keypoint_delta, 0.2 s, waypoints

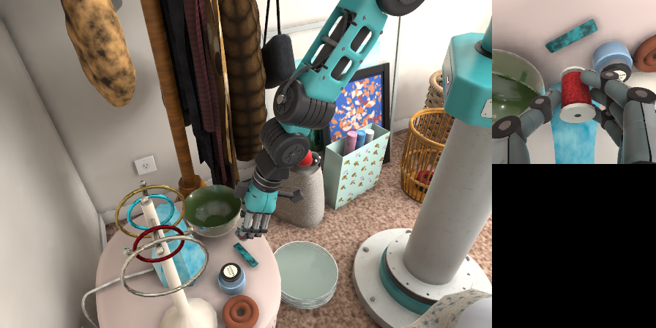R -34 576 490, -36 93 -7, 20 0 -98, 25, tips 0 -19 121, 19 13 121, 0 21 124, -19 16 122. Camera 1211, -4 63 77, 100 6 0

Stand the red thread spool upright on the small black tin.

R483501463502499475503499505t500509497i500501500m500490497r500496499
